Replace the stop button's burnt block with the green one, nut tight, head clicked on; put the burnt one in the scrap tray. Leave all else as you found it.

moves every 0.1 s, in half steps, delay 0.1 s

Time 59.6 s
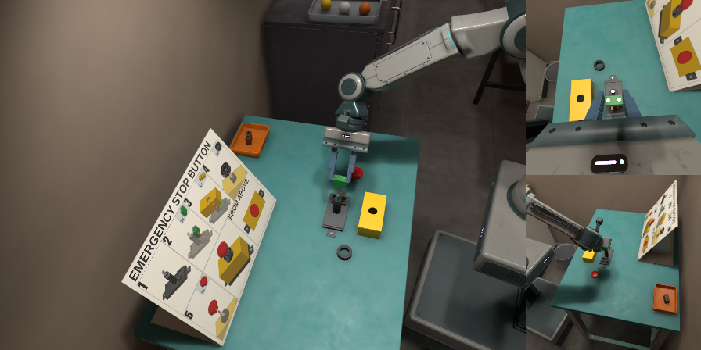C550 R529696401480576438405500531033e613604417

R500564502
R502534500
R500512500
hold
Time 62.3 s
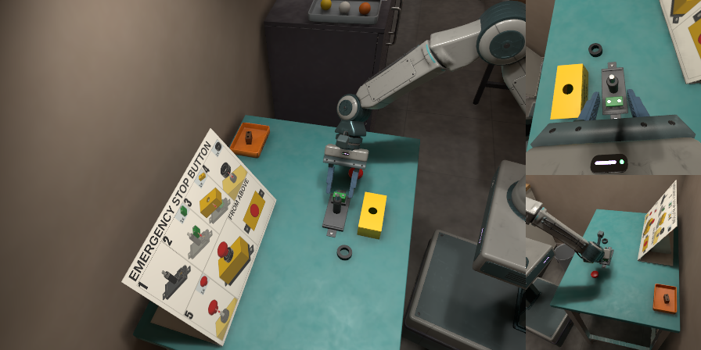C550 R529710401480576439405500530050e607610421

R533414480
R564440460500500498526
R583472445
R585502445
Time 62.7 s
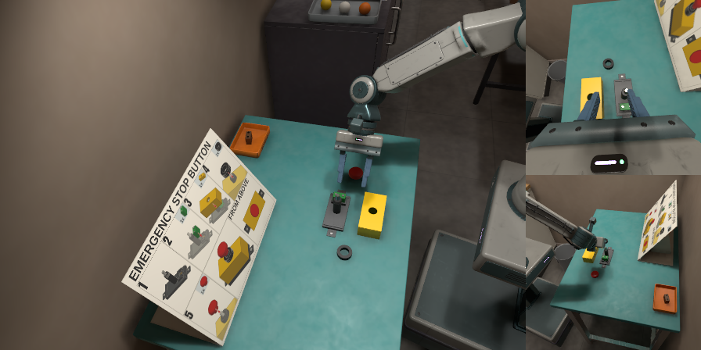C550 R538694396480577439405500530065e618601414

R566538458
R540562473
R517566489
R506552498
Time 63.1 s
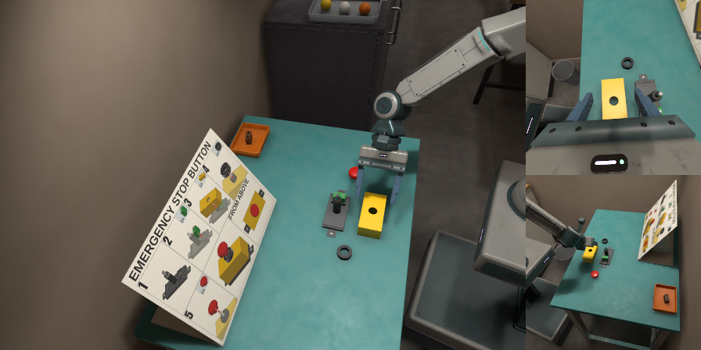C550 R550703388481577439405500530076e625597411

R500528502
hold
R500500500
hold
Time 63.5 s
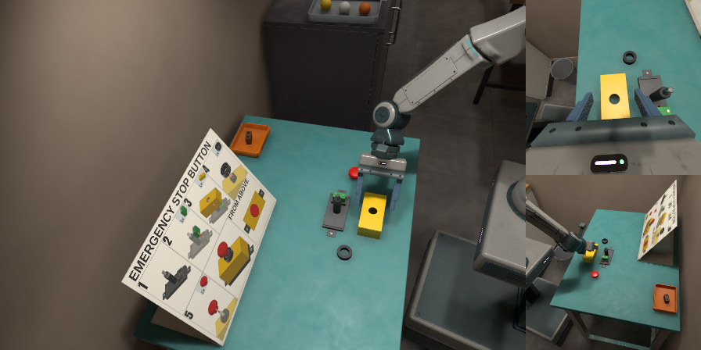C550 R550708388481577439405500530076e621599413

hold
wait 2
R500510498
R498524496
R496536496
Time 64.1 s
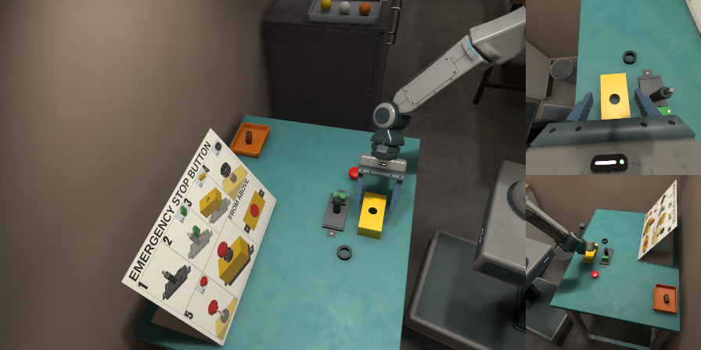C550 R550709388481577439405500530076e621599413

R496540496
R498536498
R500528500
R500516502
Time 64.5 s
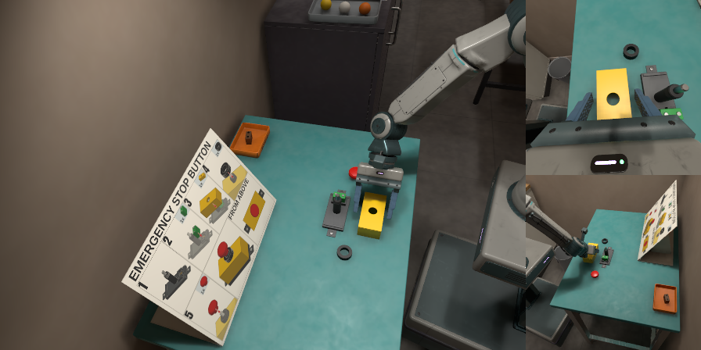C550 R549716387481577439405500530076e616602415

R500506500
R500500500
R500500500500500502460
R500500500500500502460
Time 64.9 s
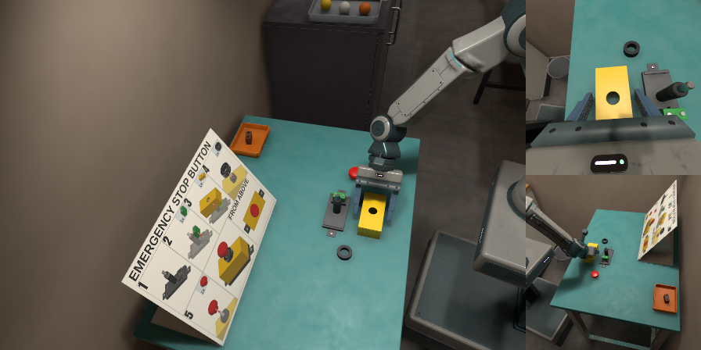C550 R549718387481577439405500530076e615603416

R500500500500500500460
R500498500500500500490
R500498500500500500490
R500500500500500500490
R500500500
hold
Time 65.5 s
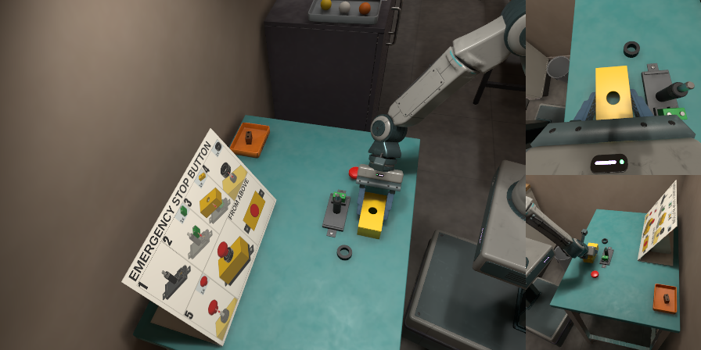C550 R549718387481577439405500530058e615603416

hold
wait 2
R500474500
R500442500
R502406500
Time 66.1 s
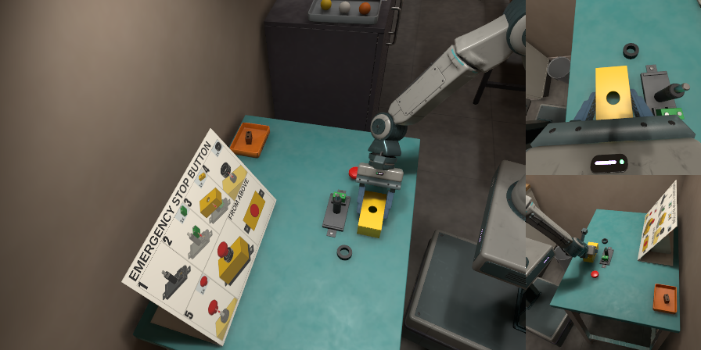C550 R549715387480577439405500530058e616602415

R496390502
R469402510
R433430520
R400472530
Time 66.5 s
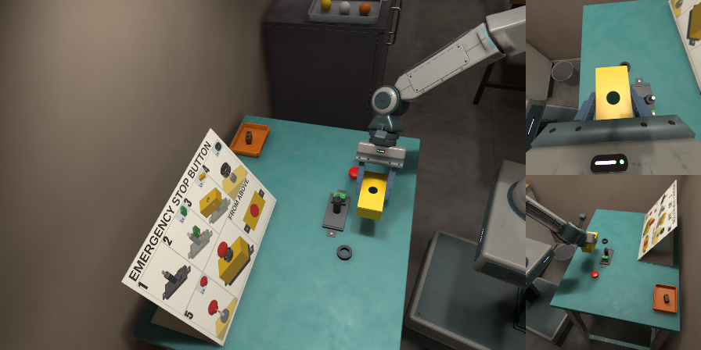C550 R545695388480577439405499530058e626596410

R392506533
R423548523
R464576508
R492580500
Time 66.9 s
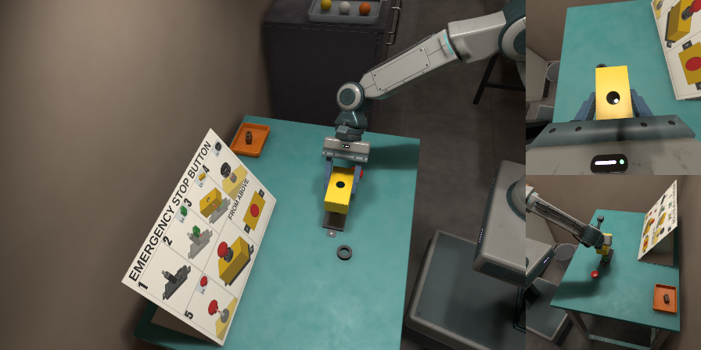C550 R527699394481577438404500529058e612604414

R498566500
R500538502
hold
R502500500
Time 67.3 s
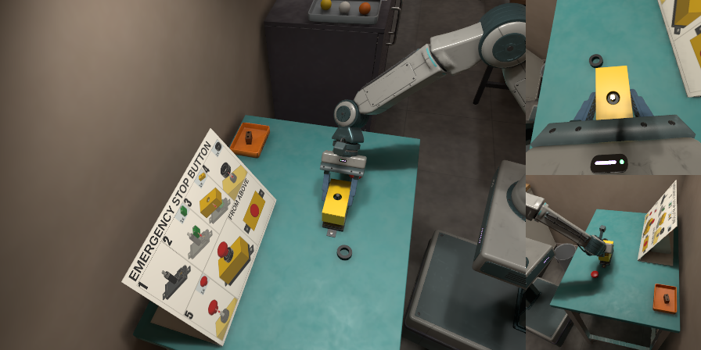C550 R527710394481576439405500530058e606609417

hold
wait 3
R500506500
R498514500
R498520500
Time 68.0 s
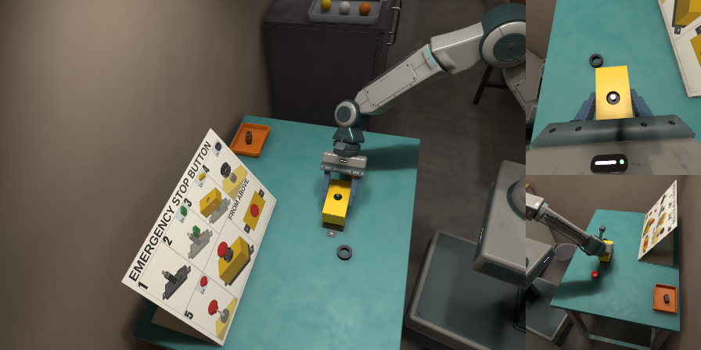C550 R527711394481577439405500530058e606609418

R500522502
R500522502
R500520500
R500512500
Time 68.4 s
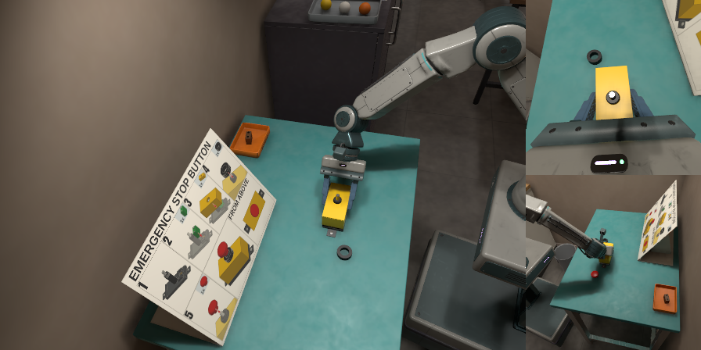C550 R527715394481577439405500530058e604611419

hold
hold
R500504500500500500518
hold
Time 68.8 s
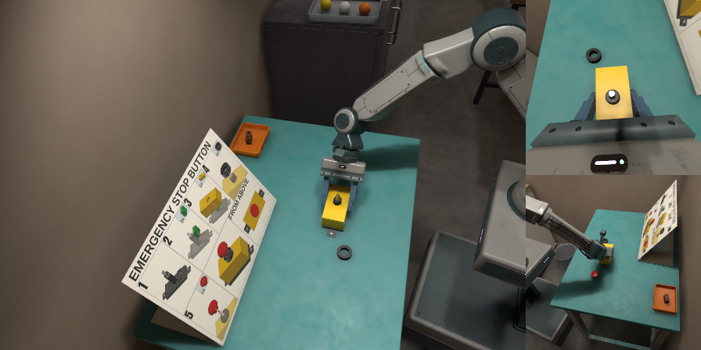C550 R527716394481576438405500530058e603612419

hold
hold
hold
hold
R500476500
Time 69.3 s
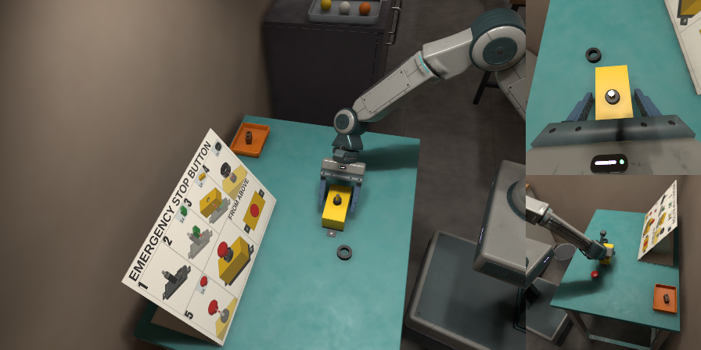C550 R527717394481576438405500530076e603612419

R502448500
R502414500502496500500
R504400498502488498500
R507420492506464498500
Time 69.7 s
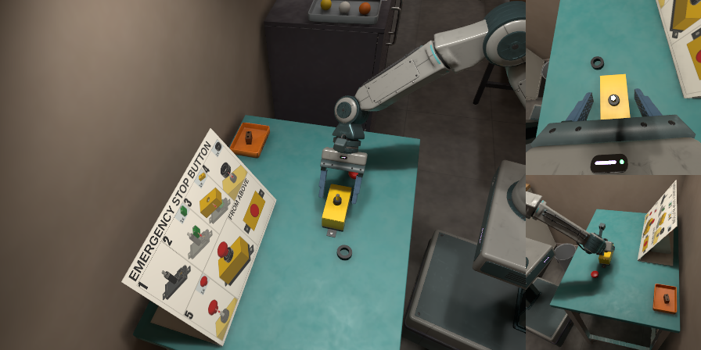C550 R527704394482577439404500528076e607608417

R511454485508440498500
R509484485510428499500
R511496485510426499480
R511500487510426501500
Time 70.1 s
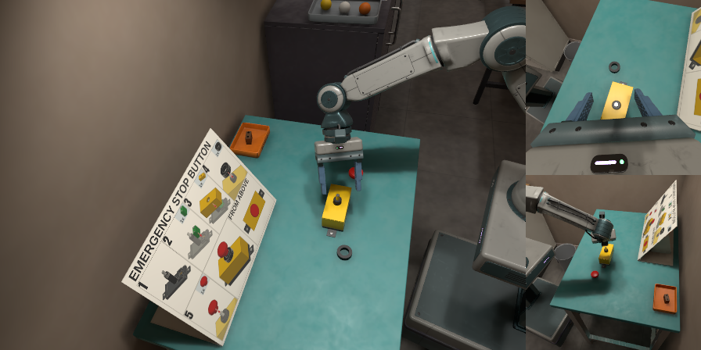C550 R529695391508580441401499487076e605609415

R509502487510424503500
R509502489510424503500
R507500490508424506500
R506500492508424506500
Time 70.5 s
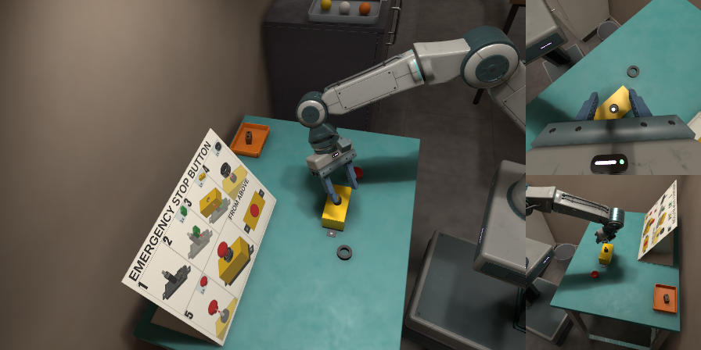C550 R531695389534584458422500437056e596616412

R506502492508424507500
R503500490506422508500
R501500490505422510500
R500500492503422510500
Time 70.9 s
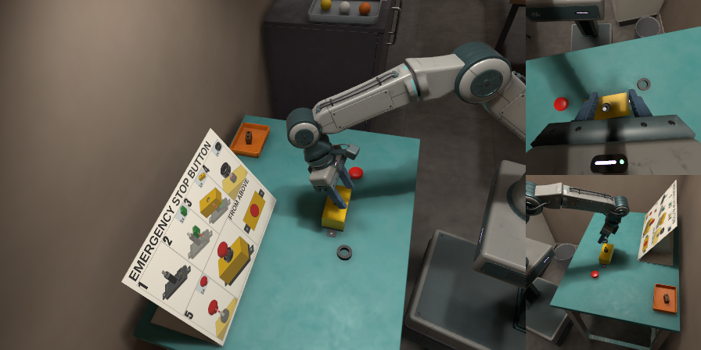C550 R532696387545588485468500405056e591620406

R500500492503420510500
R497500490501418510500
R497500488499418510500
R495498488497418510500
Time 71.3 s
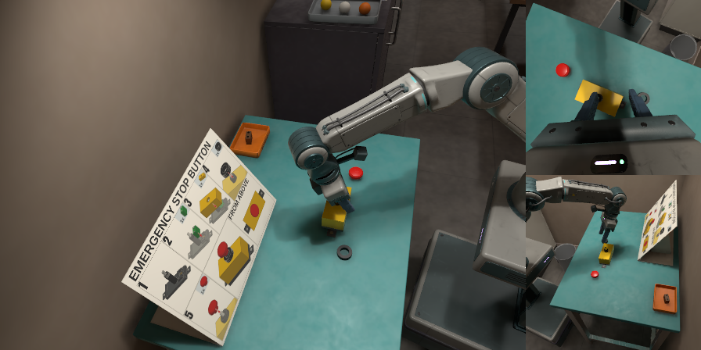C550 R531696385539591510525499403056e591619400

R495498486497418510500
R493498484494416508500e526476500
R493500482493416508500e526476506
R493500482492416506500e529476510
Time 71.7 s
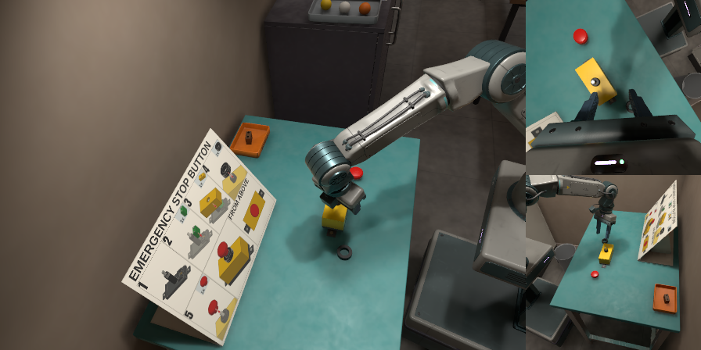C550 R530696382522594525576499435056e596615398

R493498480492414504500
R493500478490412503500
R495500478488412503500
R497500478488410501500
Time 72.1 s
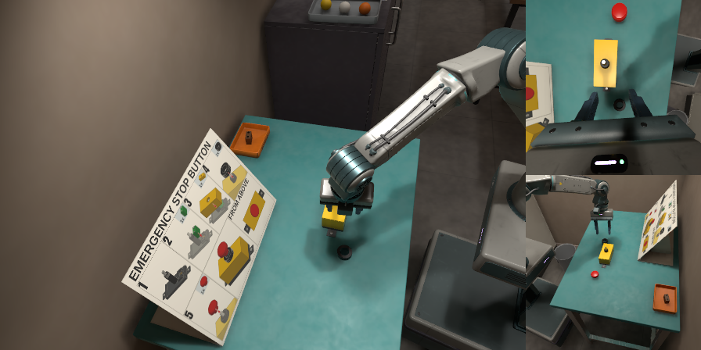C550 R529696378503597525600499491056e601610400

R497498476490408497500
R496500474490408495500
R498500474490408493500
R500500474491406491500e495512542
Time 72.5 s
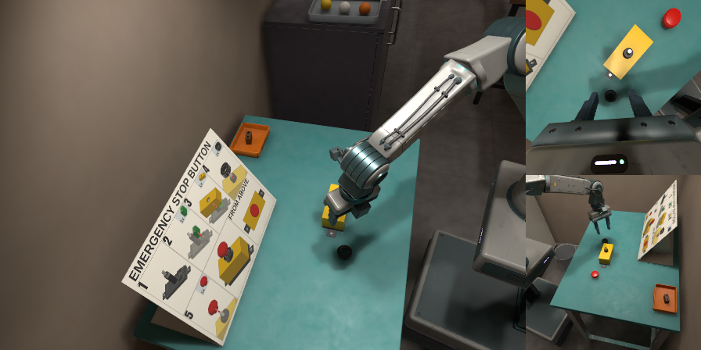C550 R528696373491599514584500554056e605608406

R500502474493404490500e485520543
R501504476495404488500
R503510476495402486500
R503528476499404486500
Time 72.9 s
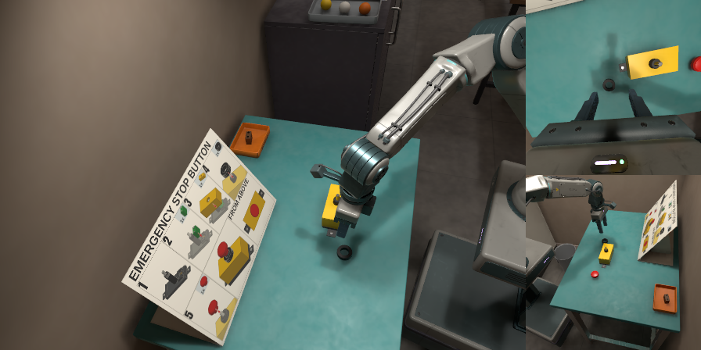C550 R528696367493600503531499595056e603611414

R503548478501410488500
R503570486502438492500
R502584494500470496500
R500578498
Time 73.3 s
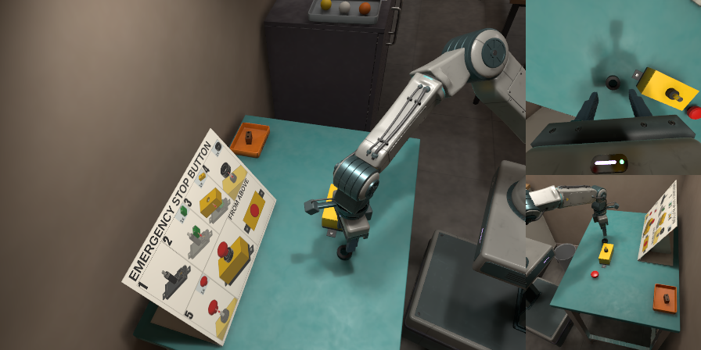C550 R529707364500600500477499597056e594620418

R500560498
R500532500
R500512502
hold
